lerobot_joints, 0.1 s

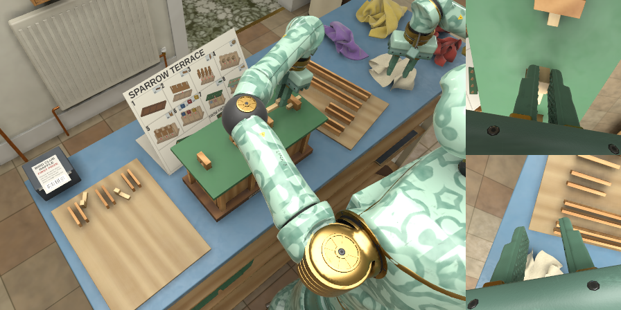R joints 79 63 -61 112 -141 135 -143, 417 -323 264, 1 1 -100, 65 76 1, 34. L joints 98 3 -91 68 137 -129 28, 498 25 248, -3 21 -98, -99 -13 0, 11. Torso joints 426. Base. Camera -41 471 1005, 48 -26 -83, -48 -88 0
{"right_j1.pos": 78.9, "right_j2.pos": 62.6, "right_j3.pos": -61.3, "right_j4.pos": 111.7, "right_j5.pos": -141.0, "right_j6.pos": 135.2, "right_j7.pos": -142.7, "right_grip.pos": 31, "left_j1.pos": 98.4, "left_j2.pos": 3.1, "left_j3.pos": -91.0, "left_j4.pos": 67.8, "left_j5.pos": 137.5, "left_j6.pos": -129.3, "left_j7.pos": 28.1, "left_grip.pos": 10, "t1.pos": 425.8, "forward.pos": 0.0, "left.pos": 0.0, "turn_left.pos": 0.0}

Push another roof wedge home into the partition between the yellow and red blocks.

{"right_j1.pos": 79.0, "right_j2.pos": 62.5, "right_j3.pos": -61.3, "right_j4.pos": 111.8, "right_j5.pos": -141.1, "right_j6.pos": 135.2, "right_j7.pos": -142.6, "right_grip.pos": 31, "left_j1.pos": 95.8, "left_j2.pos": -0.3, "left_j3.pos": -91.0, "left_j4.pos": 63.5, "left_j5.pos": 133.8, "left_j6.pos": -126.7, "left_j7.pos": 27.8, "left_grip.pos": 0, "t1.pos": 425.7, "forward.pos": 0.0, "left.pos": -0.1, "turn_left.pos": 0.0}
